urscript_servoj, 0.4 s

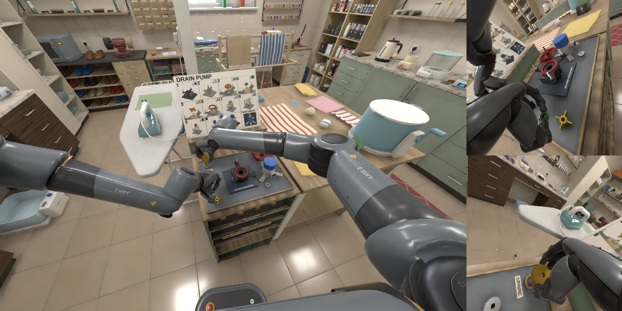R joints 73 29 -79 74 78 -40 5, 659 65 81, 0 1 -100, 56 83 1, 37, tips 17 20 123, 26 73 125, 6 73 124, -13 42 57. L joints 91 57 -123 126 17 -41 101, 477 40 66, 0 0 -100, -88 48 1, 4, tips 17 -32 108, 25 -60 108, 6 -46 63, -14 -43 56. Torso joints 702. Base. Head -6 46. Camera 131 -9 619, 70 -8 -71, -11 -99 0
servoj([1.2683, 0.5067, -1.3767, 1.2908, 1.3586, -0.6984, 0.0804]) # right
rq_move(156) # right
set_thumb([0.017, 0.020, 0.123]) # right
set_index([0.026, 0.073, 0.125]) # right
set_middle([0.006, 0.073, 0.124]) # right
set_ring([-0.013, 0.042, 0.057]) # right
servoj([1.5960, 1.0026, -2.1424, 2.1986, 0.3053, -0.7092, 1.7636]) # left
rq_move(244) # left
set_thumb([0.017, -0.032, 0.108]) # left
set_index([0.025, -0.060, 0.108]) # left
set_middle([0.006, -0.046, 0.063]) # left
set_ring([-0.014, -0.043, 0.056]) # left
set_torso([0.702])
set_base([0.000, 0.000, 0.0000])
set_head([-0.1112, 0.7944])

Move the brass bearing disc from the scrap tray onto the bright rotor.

servoj([1.2452, 0.4824, -1.3840, 1.2571, 1.3490, -0.6765, 0.0646]) # right
rq_move(196) # right
set_thumb([0.018, 0.034, 0.120]) # right
set_index([0.025, 0.066, 0.124]) # right
set_middle([0.006, 0.066, 0.122]) # right
set_ring([-0.013, 0.041, 0.058]) # right
rq_move(255) # left
set_thumb([0.018, -0.037, 0.107]) # left
set_index([0.025, -0.055, 0.105]) # left
set_ring([-0.013, -0.043, 0.056]) # left
set_base([0.000, 0.000, 0.0001])
set_head([-0.1131, 0.7935])
